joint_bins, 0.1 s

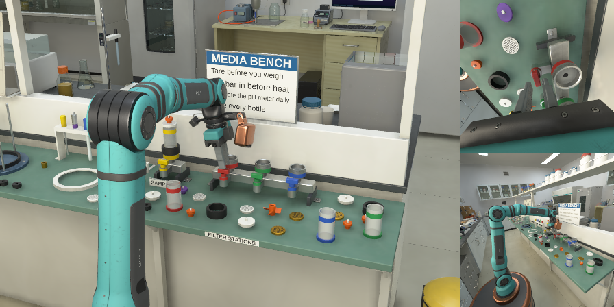R joints -2 5 100 -10 76 97, 697 -16 110, 0 -17 -98, 100 -3 0, 21. Camera -781 -561 796, 87 31 -38, 33 -94 -1

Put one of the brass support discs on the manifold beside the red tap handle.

129 126 123 128 134 126 115
